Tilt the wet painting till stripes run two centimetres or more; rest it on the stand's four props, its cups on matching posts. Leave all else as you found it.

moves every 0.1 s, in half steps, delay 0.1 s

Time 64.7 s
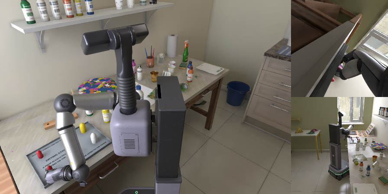C534 R383694380442540571422498438006t513526604i513552605m505538553r492536547e410616407

R497502505t502509498i501491498
R497500505t500501500i500498500
R497498505t500499500i500501500
R497496505t500498500i500502500
R499488504t500497500i500503500
R500476502t500493500i500506500m500500501r500499501
R500456500t500490500i500511500m500499505r500499504
R502440500i500508500m500498506r500498505
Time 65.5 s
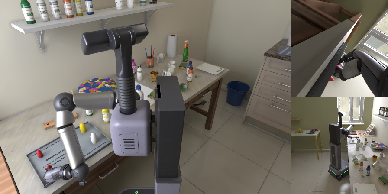C534 R382692381443540571422498438013t512522604i513557605m505538553r492536547e410614408

R502426500m500499506r500499505e508448527
R502426500m500500505r500499505e508450529
R500446500
R500470500r500500502
Rm500500501
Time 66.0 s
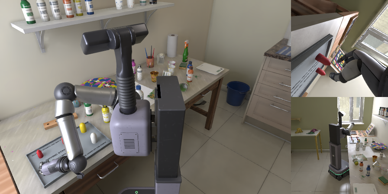C534 R383679381443541571422498438024t512514604i513565605m505536561r492533555e412605413

hold
hold
Ri500501500
Rt513506501i500510500m500500505r500500501
Rt536523494i502528496m499509526r500499513
Rt544542481i505540488m497545543r497521540
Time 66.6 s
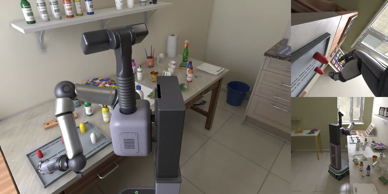C534 R383678381443540571422498438025t520517605i513571605m505536566r492533556e412604413

Rt531554467i508542479m498581524r494564540
Rt504553462i507525483m500582495r494582515
Rt487536474i505511490r496568486
Rt490515489i502504496m501511493r500525488
Rt495502500i498495505m500495504r500506495
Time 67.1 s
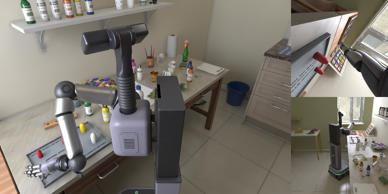C534 R383678381443540571422498438025t552584564i521617585m504626589r485616588e412604413

Rt497489508i493469520m499464517r501482510
Rt490477511i492441523m500428501r503440508
Rt480466507i496437513m501424470r506422479
Rt473464497i500453501m502451461r505442457
Rt480474494i501477497r503477461
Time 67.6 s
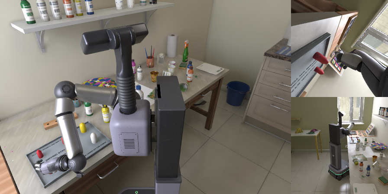C534 R383678381443540571422498438000t535559574i514556608m504543583r490543585e412604413

Rt488487496i501491498
Rt494494497i500498499m500499495r500500495
R500496500500500498500m500500495
R503482504492504489500r500500499
R505466509484506476500t499499499i500498500
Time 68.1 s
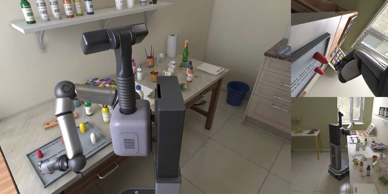C534 R383678381443541571422499438000t519538568i515540604m505537563r491534556e412604413

R511458517477510467500
R516458524472510464500
R523466529472510464500i500501500
R525472535472510464500e507488604
R530480538472510464500e510498606
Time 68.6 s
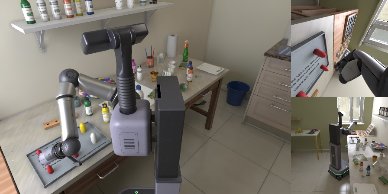C534 R386671385460564566418507443000t518537568i515539604m505537562r491534555e412597429

R533484544472512464500i500499500
R535488547472512464500
R535492547474510463500
R535496547474510463500i500501500
R535500547472510462500
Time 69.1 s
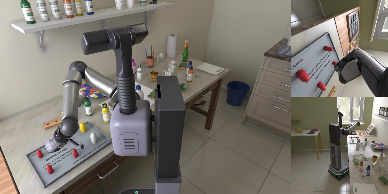C534 R393669394484583553417518447000t518537567i515539604m505537562r491534555e416597451

R533504546472512462500
R531508544472512462500e538538593
R528514540474510463500e537546584
R525520535474510463500
R519530530472510464500
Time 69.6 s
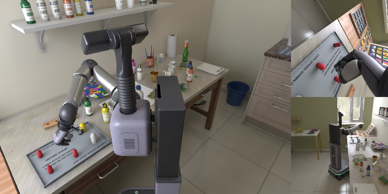C534 R401671403511593535420530448000t518537567i515541604m505537562r491534555e423603471

R513536522475510465500
R506528513482508474500
hold
hold
hold
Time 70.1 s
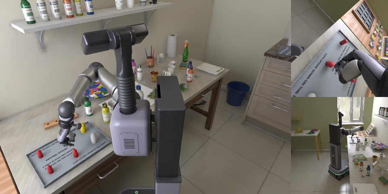C534 R404676406531593521423537448000t518537567i515541604m505537562r491534555e428612481

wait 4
R501500496
hold
hold
hold
R500500498
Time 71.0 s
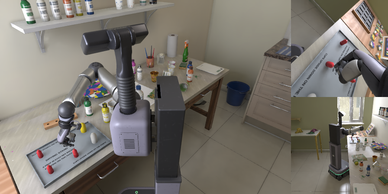C534 R404677406531593521423538448000t518537567i515541604m505537562r491534555e428612480

R500504498
R500508498
R500512498
R500514498
R500514498
R498514498
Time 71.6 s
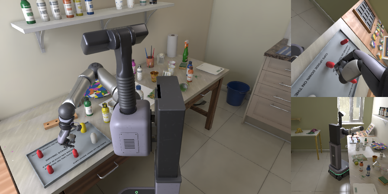C534 R403679406531593521423538448000t518537567i515541604m505537562r491534555e428612480

R498514498
R500514498
R500514498
R500514498
R500514498
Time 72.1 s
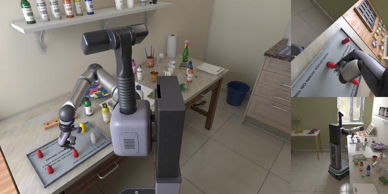C534 R403682406531593521423538448000t518537567i515541604m505537562r491534555e427613480

R502514498i499503501
R502516498i499503502
R502516500i499504502
R502520500i499505502
R502520500i499505502
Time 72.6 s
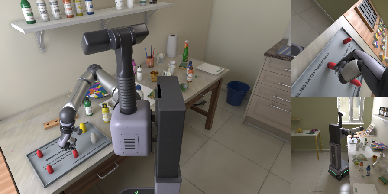C534 R403684406531593521423537448000t518537567i516533602m505537562r491534555e426614479

R502522500i499508503e496514503
R502520498i498510504e496514503
R500520498i498512505
R500520498i497514505
R500520498i497515506
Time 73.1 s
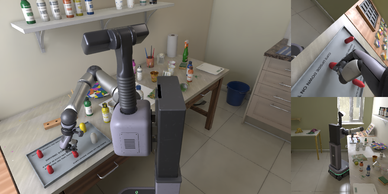C534 R404687406531593521423537448000t518537568i516530600m505537562r491534555e425616479

R498518498
Ri497515505
R492512501i497516506
Ri497517505
Ri497516504m500500501
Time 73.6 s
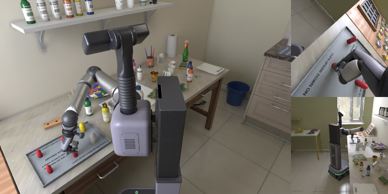C534 R405689405531593521423537447000t518536568i515534602m505537561r491534555e425617479

Ri497518505
R492506503m500500502
R494496503i497518504
R500480498i498513502
R501462496i498512501
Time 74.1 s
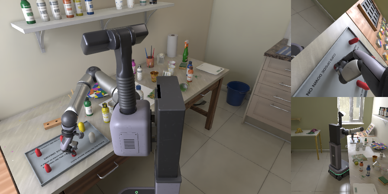C534 R404689405531593521424538448000t518537567i513548607m505537563r491534555e425617479

R501452496m500500499
R502446498i501496499
R502448500i501490498
R502460500i501491498
Ri501494498
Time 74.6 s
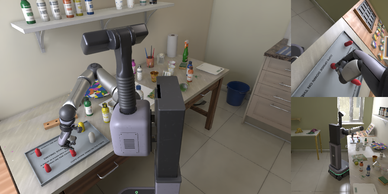C534 R404679405531593521423537448000t518537567i514545606m505537562r491534555e427613479

R500492498
Re498508502
hold
Ri500501501
hold
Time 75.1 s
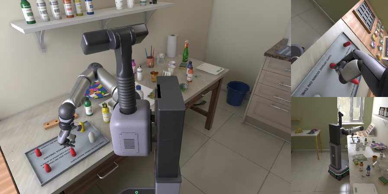C534 R404678405531593521423538448000t518537567i515538604m505537562r491534555e427612480

hold
Rt500500502i499504501m500500501
Rt499498515i499515504m500501510
Rt497484532i500528504m499510528
Rt496465534i502539500m499535539
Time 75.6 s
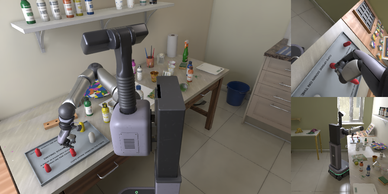C534 R404678405531593521423538448000t518537577i514549607m505537569r491534555e427612480

Rt496456520i505531497m500546531
Rt498468506i505523496m501541514
Rt499484499i504512497m501524502
Rt499493498
hold
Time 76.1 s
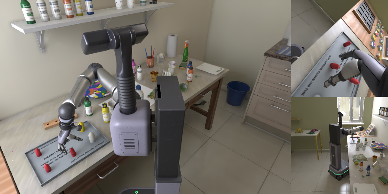C534 R404678405531593521423538448081t513492604i519587605m505587606r491534555e427612480

R500500498498498500500t500507501i500494501m500495500
R498502500492490501500t500516501i500488501m500488500
R494502503486482504500t500515501i500487501m500488500
R493504505481476505500t500511500i500490500m500489500
R491504505479474507500t500512500i500490500m500488500
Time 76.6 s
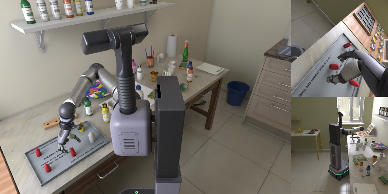C534 R403678406529594519426534441060t513505605i520576606m505578605r491534555e429614482

R490504503479474507500t500507500i500490500m500488500
R490504503479472507500t500506500i500491500m500495500
R490504503479472505500t500503500i500495500m500495500
R491506505479472505500t500503499i500499499m500498499
R491506505479474505500t500509499i500497499m500494499r500500498
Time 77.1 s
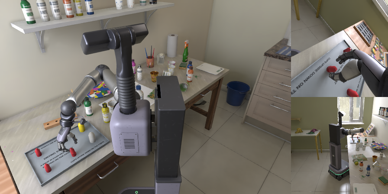C534 R401679406522597509439520424038t513514605i520564606m505565605r491534555e435619488

R491506505479474507500t500502500i500498500m500499500r501500500
R491506505479474507500t500506499i500496499m500496499r500500499
R490506503479474507500t500496500i500501500m501501500r500500501
R492512503481478505500
R496520501486482504500
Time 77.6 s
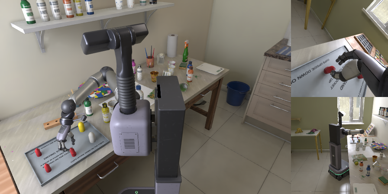C534 R399681407517599497454505411030t513519604i520561605m505562605r492534555e439623492

R500528500492488501500
R504532497496494501500
R505532495
R507530495
R506522497
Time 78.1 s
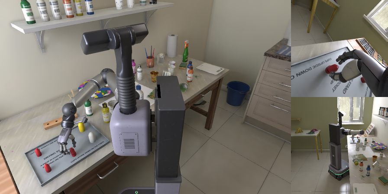C534 R399687407516598492460500408035t513516604i520563605m506563605r492534555e440627492

hold
hold
Rt500504500i500496500m500496500
hold
Rt500504500i500496500m500496500
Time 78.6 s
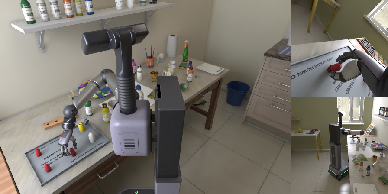C534 R399689407516598492460500408031t513517604i520561605m506561605r492534555e440627492

Rt500504500i500496500m500496500
Ri500496500m500496500
Rt500503500i500496500m500496500
Rt500503500i500496500m500496500
Rt500498500i500496500m500496500
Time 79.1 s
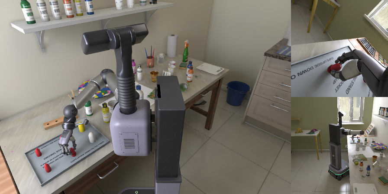C534 R399689407516598492460500408021t513522604i520555605m506555605r492534555e440627492

Rt500498500i500496500m500496500
Ri500496500m500501500
Rt500501500i500500499m499500500
Rt500508499i500498499m499497499r500500499
Rt501513497i499495498m499494498r500500497
Rt500507499i499497500m500497499
Rt500507498i499496499m500497499
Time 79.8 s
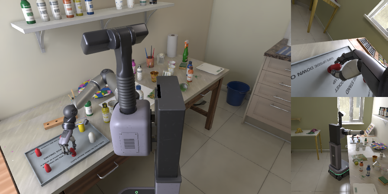C534 R399689407516598493460500408017t513523604i520551605m505552605r492534554e440627492

Rt501509498i499495499m500496499r500500498
Rt501510497i499495498m500495498r500500498
Rt501512497i499493498m500494498r500500498
Rm500494498r500500498
Rt501512497r500500498
Rt501513497r500501498
R502498498503500504500i499493498r500501498
R504498497505500509500t501514496m500493497
R503500495506500513500r500501499
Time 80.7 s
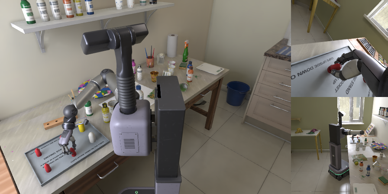C534 R399689407516599493460500408016t513523604i520551605m505551605r492535548e440627492

R505500495508500515500i499492497
R505500495508500515500t501515496r500501499e505504503
R508500497509500517500
R506496497506500513500
R506490497503500510500t501516495
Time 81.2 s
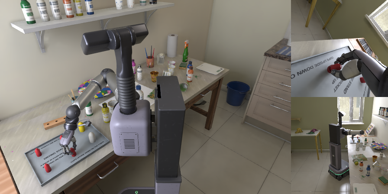C534 R400689407505600498460500408015t513523604i520550605m505551605r492536547e440627492

R502486498
R502482498m500492496
R500482498
R502482498
R502478498
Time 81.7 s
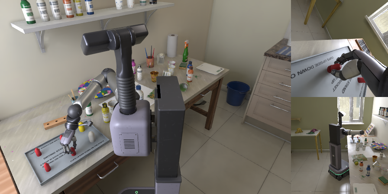C534 R400687407501600499460500408015t513523604i520550605m506551605r492536547e441627493

R502478498
hold
hold
hold
hold
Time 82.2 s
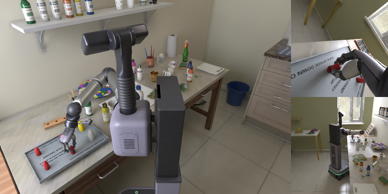C534 R400684407501600499460500409015t512523604i520550605m506551605r492536547e442626493

R500498498
R502502498
R502508498t503517495
R502510498
R502512498
R500512498
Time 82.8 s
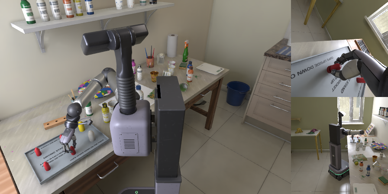C534 R400686407501600499460500408015t513523604i520550605m506551605r492536547e441626493

R500512498
R500512498
R502512498
R502512498
R502516498
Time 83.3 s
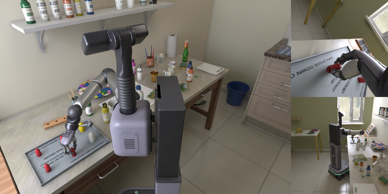C534 R400688407501600499460500408015t514523604i520550605m506551605r492536547e441627493

R500520500
R500522500
R500522500
R500496498500500500500
Rt501517495m499493498
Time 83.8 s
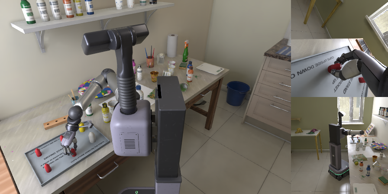C534 R400690407501600499460499409015t514523604i520550605m506550604r492536547e440627492

hold
hold
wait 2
R502502500502500500500t500514496i499493498m500494498
R502500500t500506499i499497499m500497499
Rt500499500i500501500m500501500
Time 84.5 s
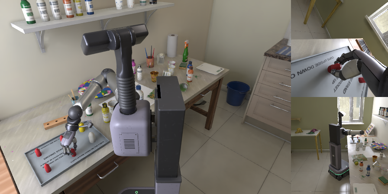C534 R400690407501600499460499409015t514523604i520550605m505551605r492536547e441627493

Rt500498500i500502500m500502500
Rt500497500i500503500m500503500
Rt500496500i500504500m500504500
Rt500491500i500512500m500512500r500499503
Rt500494500i500511500m500511500r500499504
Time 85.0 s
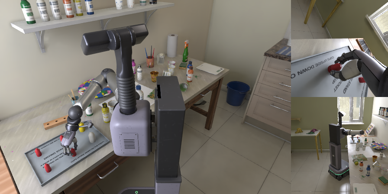C534 R400690407501600500460500409022t513519605i520554605m505554605r492536547e441627493

Rt499496500i500508500r500499504
Rr500499505
Rr500499504
Rr500499504
hold
